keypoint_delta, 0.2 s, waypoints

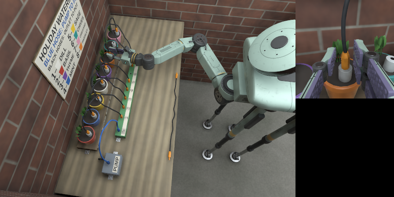R -222 972 805, -91 15 40, 40 -2 92, 28. Base. Camera 1131, 0 89 45, 100 0 0

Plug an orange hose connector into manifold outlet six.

R513499494500502500500502500 B500500500
